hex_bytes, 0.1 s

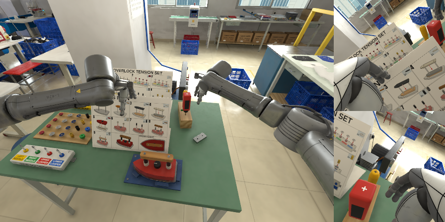R 173 479 677, -22 97 -5, 11 8 99, 62, tips 12 12 134, 26 89 135, 6 90 135, -11 44 71. L -169 397 514, 0 100 0, -14 0 -99, 104, tips 9 10 133, 26 -112 135, 6 -113 135, -11 -44 71. Base. Head 8 40. Camera 687, 0 65 76, 100 0 0

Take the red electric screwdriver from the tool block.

8128267CF7D476B791677800800800800800800800800800800800800800800800800800800000800800800800800800800800800800800800800800800800800
